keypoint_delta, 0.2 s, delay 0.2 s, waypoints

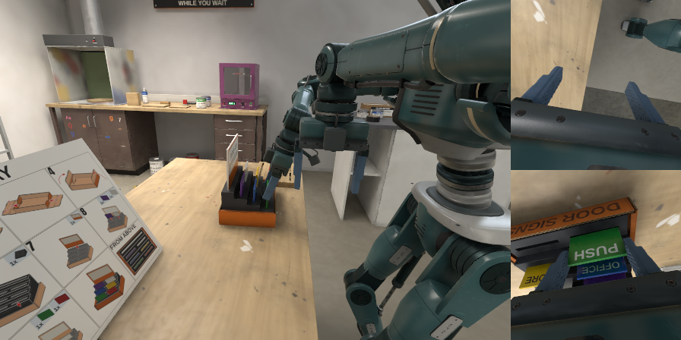R 42 310 668, -33 94 3, -7 1 -100, 79. L 137 193 441, 1 100 0, 99 -1 -15, 94. Base. Camera 399, 1 36 93, 100 -2 0

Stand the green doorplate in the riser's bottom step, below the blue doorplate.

R500508500499500490500498510 L501500500499501501499500500 B501500500
